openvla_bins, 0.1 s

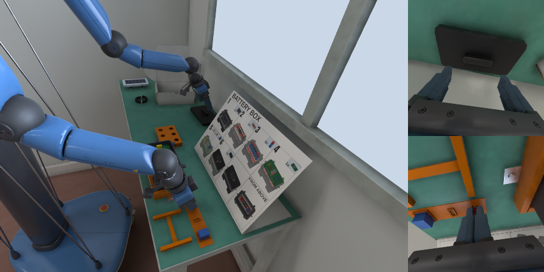R -40 220 701, 28 67 68, -38 -58 72, 6. L 8 -169 1129, 30 65 70, -42 -57 70, 86. Base. Camera 621, 8 -80 -60

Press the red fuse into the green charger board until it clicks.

129 121 123 128 128 128 0 128 128 128 128 128 128 233 128 128 128
